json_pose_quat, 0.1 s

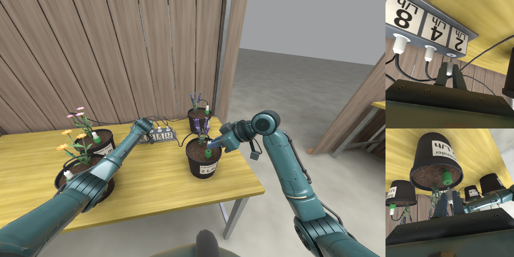R 495 -34 210, 30 64 -71, -91 41 0, 14. L 718 367 102, 67 47 -57, -58 82 0, 14. Base. Camera 117 8 547, 82 7 -57, 9 -100 0
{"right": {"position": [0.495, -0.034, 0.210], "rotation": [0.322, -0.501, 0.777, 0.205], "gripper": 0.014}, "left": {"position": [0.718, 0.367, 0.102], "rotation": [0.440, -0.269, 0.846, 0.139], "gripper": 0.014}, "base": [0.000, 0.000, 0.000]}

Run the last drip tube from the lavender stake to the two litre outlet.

{"right": {"position": [0.495, -0.034, 0.206], "rotation": [0.322, -0.501, 0.777, 0.204], "gripper": 0.000}, "left": {"position": [0.726, 0.372, 0.102], "rotation": [0.440, -0.269, 0.846, 0.138], "gripper": 0.000}}
